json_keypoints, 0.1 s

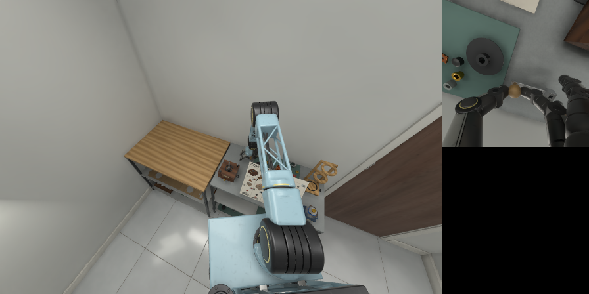R 795 -146 78, 13 -11 -98, 22 97 -8, 19, tips 0 -24 175, 30 94 176, 0 18 177, -30 94 176. Base. Camera 17 198 1187, 64 -5 -77, -8 -100 0
{"arm": {"points": [778.6, -132.4, 196.2, 790.4, -164.8, 79.7, 799.1, -127.0, 76.6], "thumb": [0.0, -23.8, 175.2], "index": [30.3, 94.3, 176.3], "middle": [0.0, 18.4, 177.4], "ring": [-30.3, 94.2, 176.3]}, "base": [0.0, 0.0, 0.000]}

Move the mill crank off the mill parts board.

{"arm": {"points": [778.8, -131.6, 185.6, 792.4, -155.8, 68.3, 797.9, -132.6, 66.6], "thumb": [0.0, -6.8, 169.2], "index": [30.3, 94.7, 176.2], "middle": [0.0, -8.6, 164.4], "ring": [-30.3, 94.0, 176.3]}}
